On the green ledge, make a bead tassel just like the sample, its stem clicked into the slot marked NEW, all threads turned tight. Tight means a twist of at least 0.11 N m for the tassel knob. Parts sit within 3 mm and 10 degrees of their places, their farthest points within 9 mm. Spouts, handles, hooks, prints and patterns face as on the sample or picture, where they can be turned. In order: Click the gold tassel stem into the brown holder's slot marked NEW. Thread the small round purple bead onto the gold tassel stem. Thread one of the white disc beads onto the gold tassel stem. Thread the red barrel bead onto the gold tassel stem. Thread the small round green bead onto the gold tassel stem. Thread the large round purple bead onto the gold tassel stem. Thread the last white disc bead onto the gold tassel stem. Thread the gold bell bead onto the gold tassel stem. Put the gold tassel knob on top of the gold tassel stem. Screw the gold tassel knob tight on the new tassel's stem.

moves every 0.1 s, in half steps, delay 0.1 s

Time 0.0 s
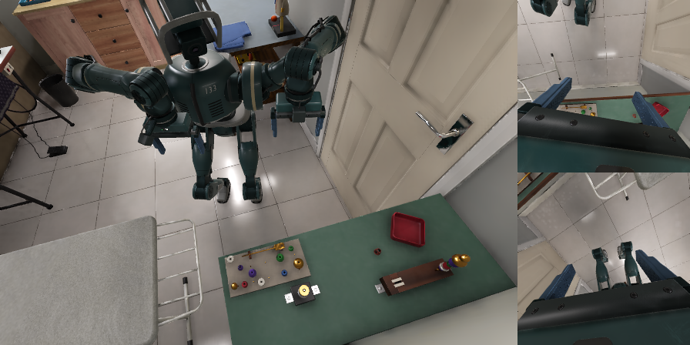C556 R434633360501600500400501505110e371591399 L517632368500600501600500495110e546596435

hold
R500498500 L500498500
R500490500e500490500 L500490500e500490500
R500480500e500478500 L500478500e500478500
R500468500e500468500 L500468500e500468500
R500462500e500462500 L500462500e500462500
R500452500e502458501 L500454500e498456499
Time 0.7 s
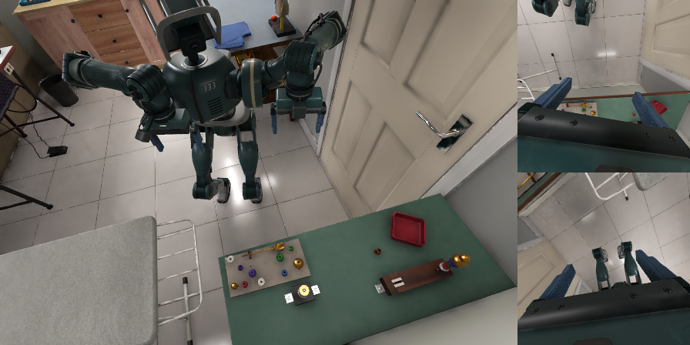C556 R434629360501600500400501505110e371588399 L517627368500600501600500495110e546591435

R500448500e502456501 L500448500e496454500
R500452500e502456501 L500452500e498456499
R500456500e500456500 L500456500e500456500
R500458500e500456500 L500458500e500456500
R500456500e500458500 L500456500e500456500
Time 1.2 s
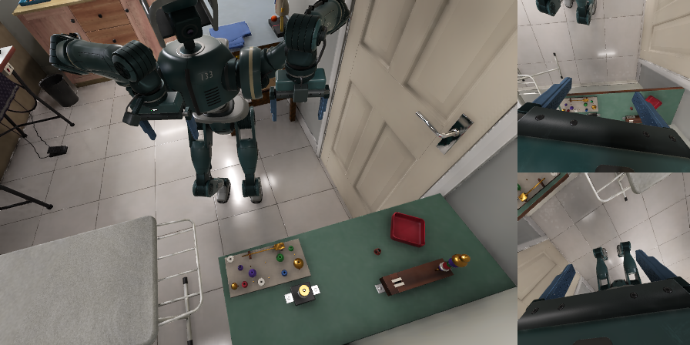C556 R434617360501600500400501505110e371576399 L517615368500600501600500495110e545580435

R500460500e500458500 L500460500e500458500
R500458500e500458500 L500460500e500458500
R500456500e500458500 L500456500e500458500
R500458500e500458500 L500456500e500458500
R500458500e500458500 L500458500e500458500
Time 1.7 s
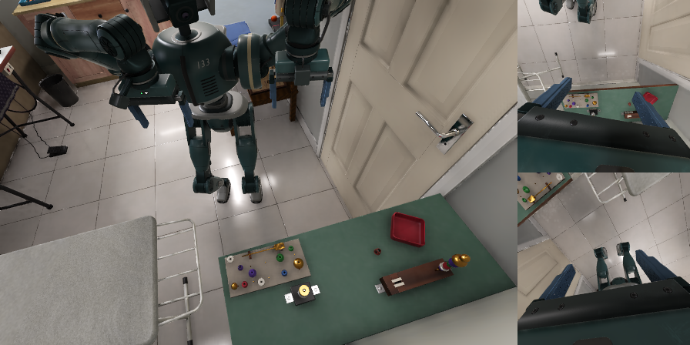C556 R434605360501600500400501505110e371565399 L517603368500600501600500495110e545568435

R500460500e500458500 L500462500e502460501
R500458500e500458500 L500460500e502458501
R500460500e500458500 L500458500e500458500
R500460500e500458500 L500458500e500458500
R500460500e500460500 L500460500e500460500
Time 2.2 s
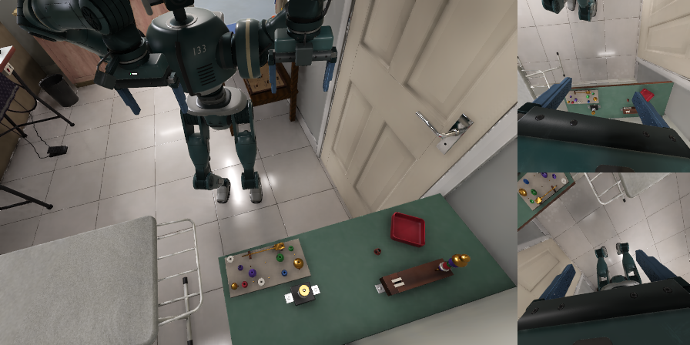C556 R434594360501600500400501505110e371553399 L517592368500600501600500495110e545557435

R500458500e500460500 L500460500e500460500
R500458500e500460500 L500460500e500460500
R500460500e500460500 L500460500e500460500
R500462500e500460500 L500462500e502460501
R500464500e498460499 L500464500e502460501
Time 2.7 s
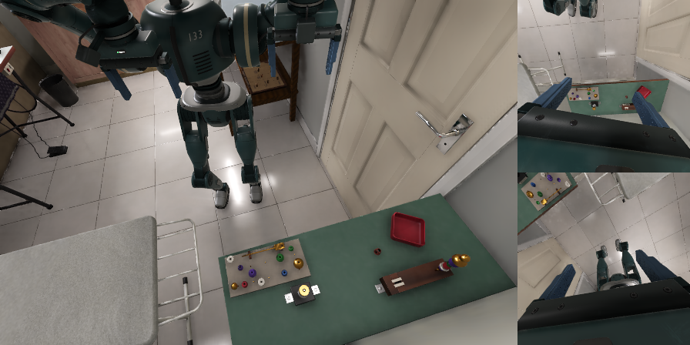C556 R434584360501600500400501505110e371543400 L517582368500600501600500495110e545546435

R500470500e496460498 L500468500e504462500
R500478500e496468498 L500476500e504470500
R500488500e498484499 L500488500e502484501
hold
hold
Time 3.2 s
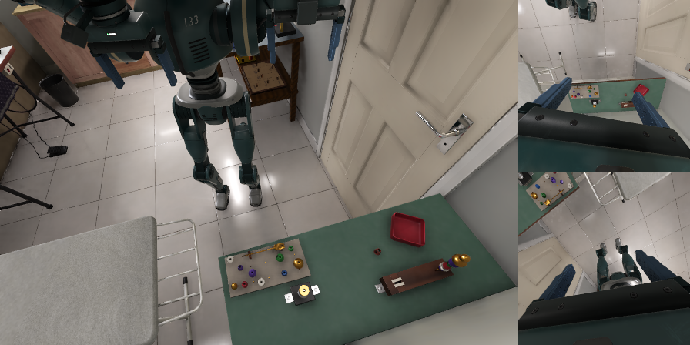C556 R434576360501600500400501505110e370534399 L517574368500600501600500495110e546538435

hold
L500500500
L504504502499500502500
L508512502497498505500
L510520503495498509500e517516515
L510526503495498511500e519520519
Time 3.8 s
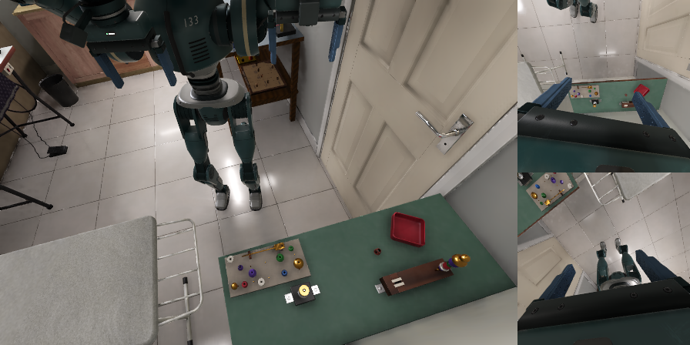C556 R434576360501600500400501505110e371534399 L518575368498600500600502496110e547540436

L509532505494498512500e525528522
L509540505493498514500e531536523
L506548505493500519500e534544526
L502556505492504520500e535554525
L495562506491508522500e536564523
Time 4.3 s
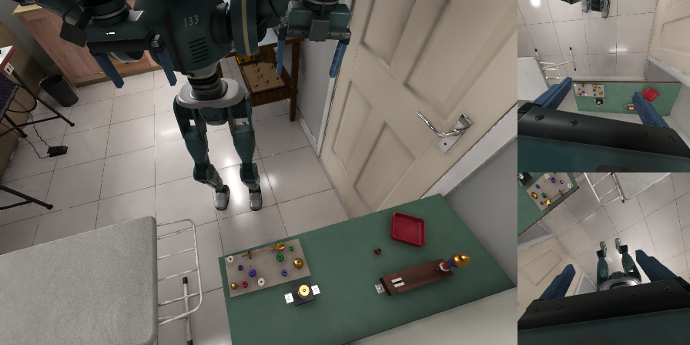C556 R434576360501600500400501505110e370534399 L520585370485599494599514497110e554548442

L488566505490514524500e536572518
L482568504490522524500e532576512
L479570502490530524500e527578505
L477572502489538521500e522582496
L474576502486548518500
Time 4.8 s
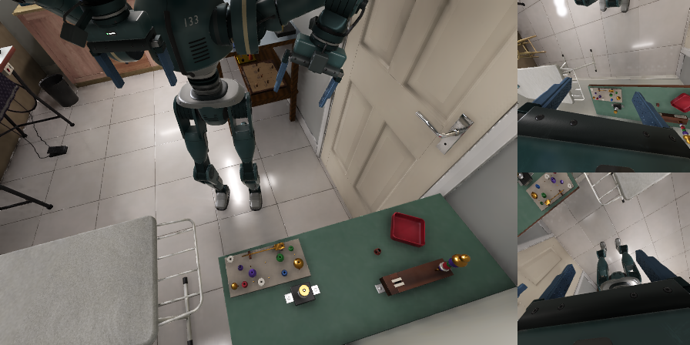C556 R434576360501600500400501505110e370534399 L517603371463592490591535479110e563567446

L470578502483556516500e513586480
L463578501481564515500e506580471
L454580501478570511500e500580460
L447580502477576510500e493578452
L437574504476580512500e486568443
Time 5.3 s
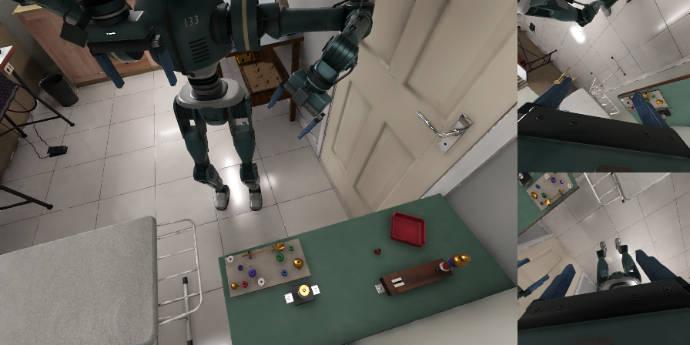C556 R434576360501600500400501505110e371534399 L507624372446584501561540431110e566589439

L427568505473584513500e479560435
L420564511470588514500e474554433
L417560513470592514500e468548427
L417556518469594513500e462534422
L417550520469596513500e456524419
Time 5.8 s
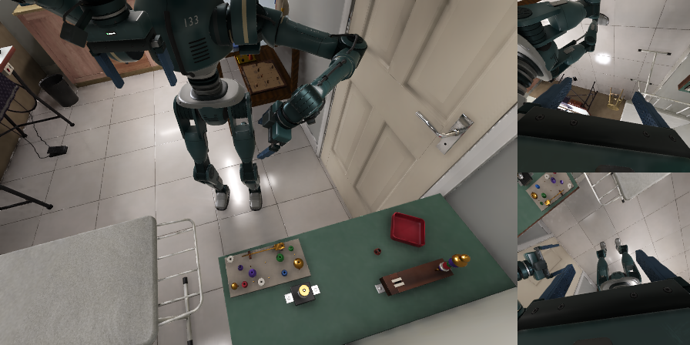C556 R434576360501600500400501505110e371534399 L488642374445580525487521403110e560605422

L423546523471596512500e454514420
L434542524472596510500e450506422
L444540525473596509500e446496425
L454538524476596508500e444488429
L465534520481592506500e444480433
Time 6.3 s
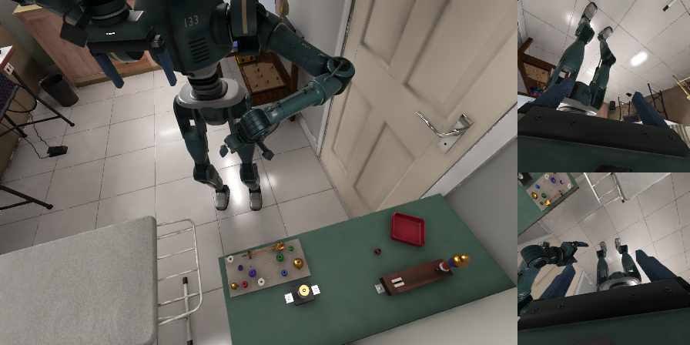C556 R434576360501600500400501505110e371534399 L469654380468584543414494449110e547609401

L476532517483590502500e444472438
L486528513487586500500e445470445
L495524509490582497500e446468452
L503522504491576495500e450462458
L510518498495570493500e451462464
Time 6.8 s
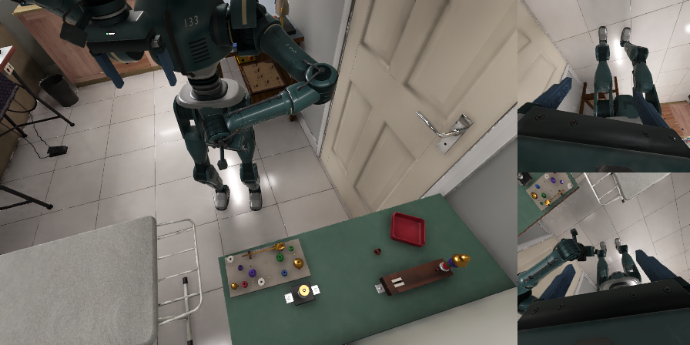C556 R434576360501600500400501505110e371534399 L464662384503590544405490528110e532602385

L514514494497564492500e455466470
L516510490498556490500e461466475
L519508489498550490500e461470480
L519504489501542489500e470470484
L516502490500534491500e474474489
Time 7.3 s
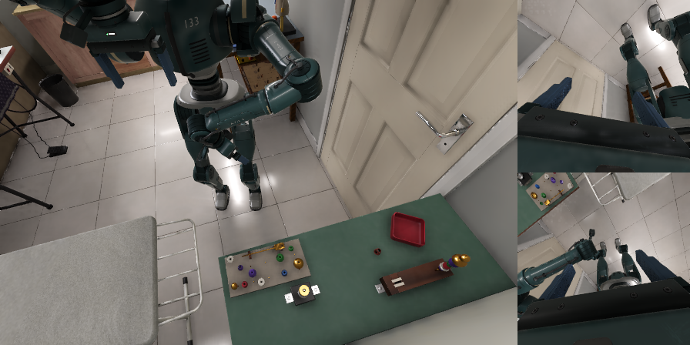C556 R434576360500600500400501505110e371535399 L468666383532590531435497576110e520593378

L513502489502528492500e476482490
L509500491501520494500e483486494
L507500495500512496500e488494496
L504500497501506498500e498498499
Le498496499
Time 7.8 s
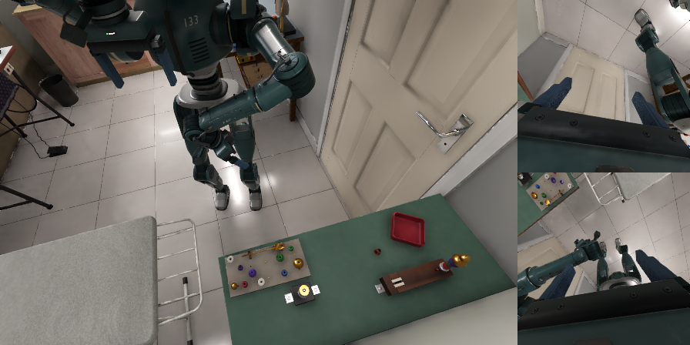C556 R434576360501600500400501505110e371534399 L471666380544587523454500589110e515588376

L500500500500500500500
hold
hold
B501501499
B504504498
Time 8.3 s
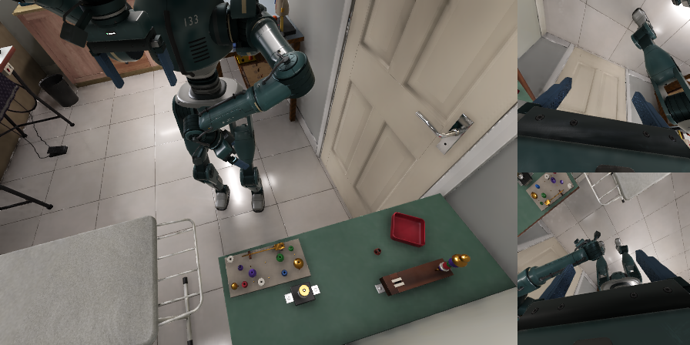C556 R434576360501600500400501505110e370534399 L471666380545587523455500589110e514587375

B509509495
B515514492
B520519489
B524523486
B528527484
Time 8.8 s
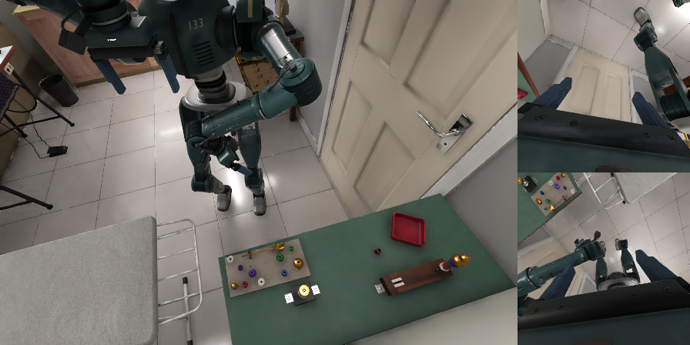C556 R437576353501600500400501507110e374534394 L475666372545587521457500590110e518588368

B532530482
B535532480
B537534479
B538536478
B539537478
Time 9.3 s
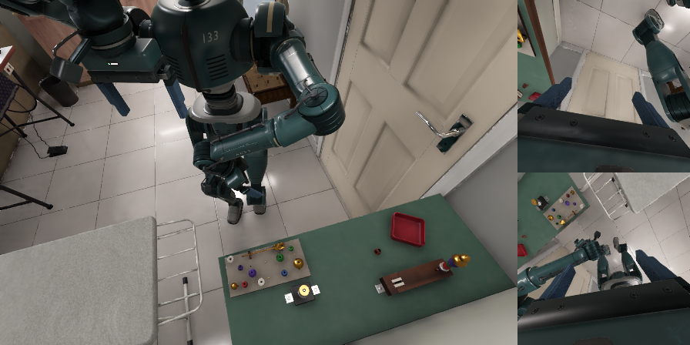C556 R445576334501600500401501515110e385534380 L484666350547587518464500593110e526588344

B540537478
B540537478
B538536478
B536534479
B533531481
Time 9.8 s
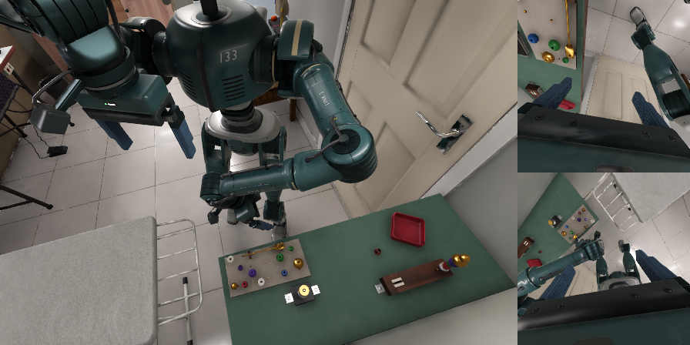C556 R453576311501600500403501523110e396534362 L493667324548587514472500596110e534588314

B530528483
B525524485
B521520488
B516516491
B512511493
